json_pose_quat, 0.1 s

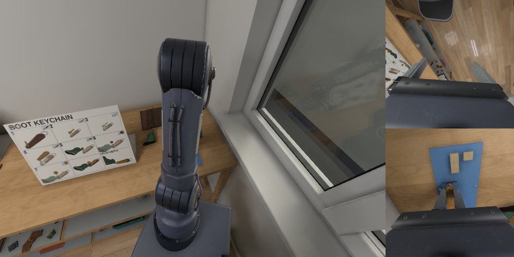R 92 -477 57, 0 0 -100, 87 48 0, 18. L 391 213 452, 0 0 -100, 0 100 0, 110. Base. Head -77 51. Camera -12 -75 700, 14 -62 -77, -98 -22 0
{"right": {"position": [0.092, -0.477, 0.057], "rotation": [0.000, 0.507, 0.862, 0.002], "gripper": 0.018}, "left": {"position": [0.391, 0.213, 0.452], "rotation": [0.001, 0.000, -1.000, 0.000], "gripper": 0.110}, "base": [0.000, 0.000, 0.000], "head": [-1.351, 0.884]}

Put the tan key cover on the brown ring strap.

{"right": {"position": [0.092, -0.477, 0.047], "gripper": 0.013}, "head": [-1.349, 0.883]}
